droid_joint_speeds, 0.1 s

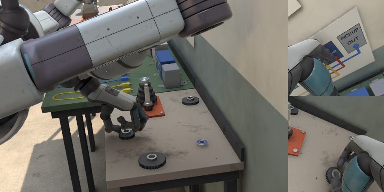R joints 141 -1 -111 141 -110 103 -15, 412 91 13, 7 2 -100, 92 -39 6, 17, tips 24 31 133, 25 84 135, 8 54 92. L joints 84 77 -7 110 79 -99 21, 625 533 335, 0 0 -100, -100 0 0, 119, tips 21 13 152, 30 -130 154, 6 -130 154. Torso joints 279. Camera 343 -939 563, 12 91 -39, 98 -16 -9

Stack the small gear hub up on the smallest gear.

[-0.02, -0.01, -0.04, -0.01, -0.04, -0.01, 0.01, 0.87, 0.001, 0.032, -0.003, 0.007, -0.025, -0.007, 0.000, 0.000, -0.017, 0.00, 0.00, 0.00, 0.00, 0.00, 0.00, 0.00, 0.00, 0.000, 0.000, 0.000, 0.000, 0.000, 0.000, 0.000, 0.000, 0.000, 0.000]
